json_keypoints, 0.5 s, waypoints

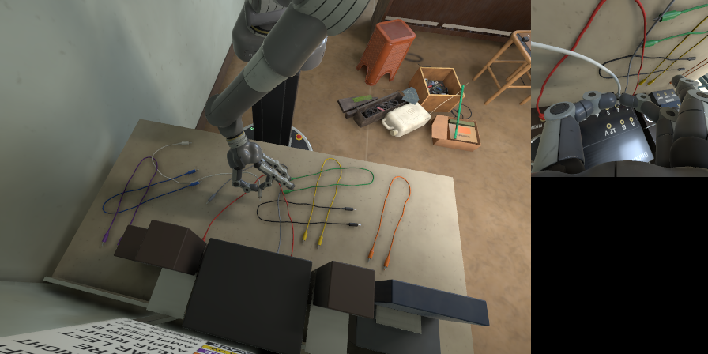R 506 68 103, 43 46 -78, -33 88 35, 4, tips 0 -17 158, 30 94 176, 0 10 162, -30 108 171. Base. Camera 817 158 863, -42 -10 -90, -22 98 0
{"arm": {"points": [454.7, 12.9, 196.6, 509.8, 58.0, 99.3, 502.1, 78.9, 107.5], "thumb": [0.0, -17.0, 158.3], "index": [30.3, 94.2, 175.9], "middle": [0.0, 10.0, 162.1], "ring": [-30.3, 107.5, 170.7]}, "base": [0.0, 0.0, 0.000]}

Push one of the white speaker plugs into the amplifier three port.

{"arm": {"points": [539.9, 81.1, 155.3, 607.5, 110.4, 60.1, 607.0, 128.9, 67.5], "thumb": [0.0, -1.9, 148.2], "middle": [0.0, -13.4, 146.4], "ring": [-30.3, 107.6, 170.7]}, "base": [0.1, 0.0, 0.000]}
